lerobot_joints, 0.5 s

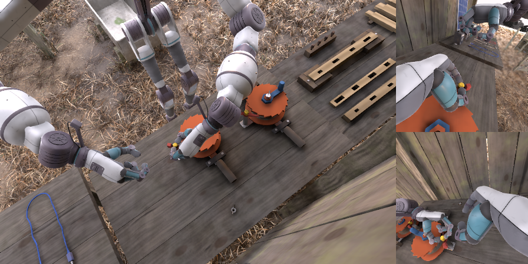R joints 48 78 -48 100 125 -30 4, 655 -393 213, 1 75 -66, 100 -1 0, 16, tips 24 32 133, 26 84 135, 9 54 93. L joints 64 9 -63 74 89 -56 3, 621 -274 94, -57 -41 -71, -60 80 1, 5, tips 25 -38 133, 27 -73 136, 8 -54 84. Torso joints 529. Base. Camera 1024 -332 910, -43 18 -88, 57 81 -11
{"right_j1.pos": 47.6, "right_j2.pos": 78.5, "right_j3.pos": -47.7, "right_j4.pos": 99.6, "right_j5.pos": 125.1, "right_j6.pos": -30.3, "right_j7.pos": 4.4, "right_grip.pos": 14, "right_thumb_x.pos": 24.2, "right_thumb_y.pos": 32.4, "right_thumb_z.pos": 133.2, "right_index_x.pos": 25.7, "right_index_y.pos": 84.3, "right_index_z.pos": 134.9, "right_middle_x.pos": 8.6, "right_middle_y.pos": 54.3, "right_middle_z.pos": 92.7, "left_j1.pos": 64.1, "left_j2.pos": 9.4, "left_j3.pos": -62.9, "left_j4.pos": 74.2, "left_j5.pos": 88.5, "left_j6.pos": -55.8, "left_j7.pos": 3.1, "left_grip.pos": 4, "left_thumb_x.pos": 25.0, "left_thumb_y.pos": -38.5, "left_thumb_z.pos": 133.2, "left_index_x.pos": 26.8, "left_index_y.pos": -72.8, "left_index_z.pos": 135.6, "left_middle_x.pos": 8.5, "left_middle_y.pos": -54.5, "left_middle_z.pos": 84.0, "t1.pos": 528.8, "forward.pos": 0.0, "left.pos": 0.0, "turn_left.pos": 0.0}

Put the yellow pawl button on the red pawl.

{"right_j1.pos": 47.6, "right_j2.pos": 78.5, "right_j3.pos": -47.7, "right_j4.pos": 99.7, "right_j5.pos": 125.1, "right_j6.pos": -30.3, "right_j7.pos": 4.4, "right_grip.pos": 14, "right_thumb_x.pos": 24.3, "right_thumb_y.pos": 31.8, "right_thumb_z.pos": 133.2, "right_index_x.pos": 25.7, "right_index_y.pos": 84.2, "right_index_z.pos": 134.8, "right_middle_x.pos": 8.6, "right_middle_y.pos": 54.5, "right_middle_z.pos": 92.2, "left_j1.pos": 64.2, "left_j2.pos": 9.6, "left_j3.pos": -62.6, "left_j4.pos": 74.9, "left_j5.pos": 88.3, "left_j6.pos": -55.8, "left_j7.pos": 3.3, "left_grip.pos": 7, "left_thumb_x.pos": 25.6, "left_thumb_y.pos": -36.0, "left_thumb_z.pos": 133.5, "left_index_x.pos": 26.7, "left_index_y.pos": -75.3, "left_index_z.pos": 136.1, "left_middle_x.pos": 8.5, "left_middle_y.pos": -54.7, "left_middle_z.pos": 83.7, "t1.pos": 528.8, "forward.pos": 0.2, "left.pos": 0.0, "turn_left.pos": 0.0}
